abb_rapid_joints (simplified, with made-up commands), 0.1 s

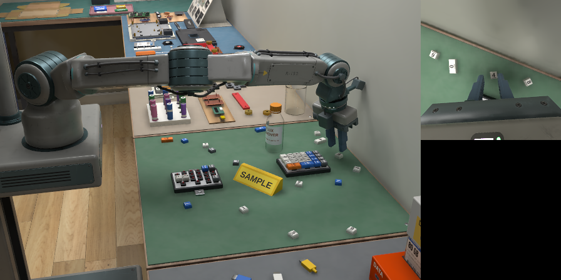R joints -147 -80 -112 50 -64 67 -14, 788 -110 38, 21 11 -97, 44 -90 -1, 27. Torso joints 477. Base. Camera 249 -1245 652, 15 88 -44, 98 -18 -2
MoveAbsJ [-146.7,-79.9,-111.6,49.8,-64.1,67.3,-14.4], v10, fine, tool0;
g_MoveTo 26.8;
Set_torso [477.4];
Set_base [0.0,0.0,0.0];

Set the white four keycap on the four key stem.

MoveAbsJ [-147.8,-81.0,-111.8,47.6,-64.8,66.5,-15.9], v100, fine, tool0;
